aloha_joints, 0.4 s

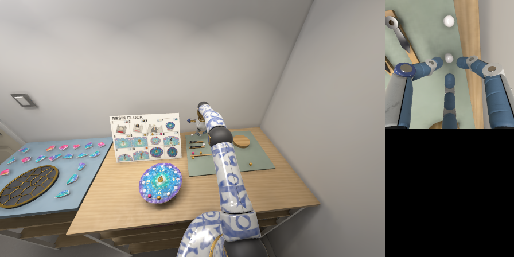R joints 0 62 3 42 -3 63 45, 750 8 60, 21 0 -98, 71 -69 15, 26, tips 0 -21 147, 18 10 147, -18 10 147. Torso joints 530. Base. Camera 26 142 705, 77 -8 -64, -10 -99 0
[0.007, 1.090, 0.054, 0.737, -0.054, 1.107, 0.790, 0.18, 0.000, -0.021, 0.147, 0.018, 0.010, 0.147, -0.018, 0.010, 0.147, 0.530, 0.000, 0.000, 0.000]

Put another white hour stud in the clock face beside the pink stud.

[0.002, 1.113, 0.049, 0.697, -0.056, 1.110, 0.801, 0.18, 0.000, -0.021, 0.147, 0.018, 0.010, 0.146, -0.018, 0.010, 0.147, 0.530, 0.000, 0.000, 0.000]
